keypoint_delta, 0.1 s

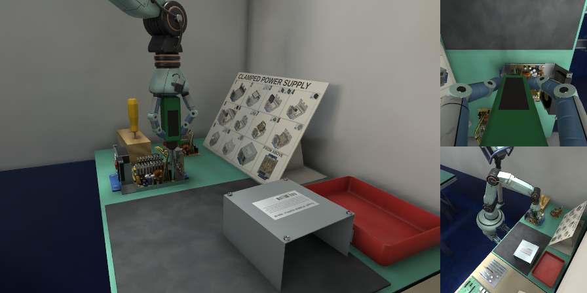R -119 185 687, 2 100 -2, -100 2 9, 40, tips 0 -28 145, 26 16 146, -22 13 145. Base. Camera 330, 0 31 95, 100 -1 0

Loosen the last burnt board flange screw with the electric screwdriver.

R499506500485500501515500498t500529486i464477477m533481478 B500500500
